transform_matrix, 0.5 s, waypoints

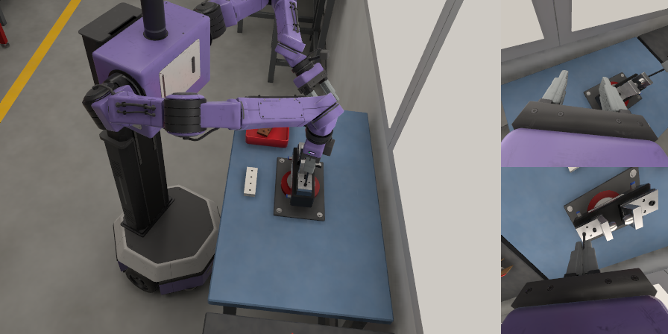R 583 -43 1064, 0 0 -100, -15 99 0, 4. L 532 205 1085, 80 -18 -58, -21 -98 0, 60. Base. Camera 761 -841 1980, -26 59 -76, 87 48 7
right matrix: -0.988 -0.153 0.000 0.583 -0.153 0.988 0.005 -0.043 -0.001 0.005 -1.000 1.064; gripper: 0.004
left matrix: 0.563 -0.213 0.798 0.532 -0.120 -0.977 -0.176 0.205 0.817 0.003 -0.576 1.085; gripper: 0.060
base: 0.000 0.000 0.000

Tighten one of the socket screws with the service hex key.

right matrix: -0.432 0.902 0.005 0.584 0.902 0.431 0.007 -0.041 0.004 0.007 -1.000 1.062; gripper: 0.000
left matrix: 0.564 -0.213 0.798 0.532 -0.121 -0.977 -0.176 0.204 0.817 0.003 -0.576 1.085
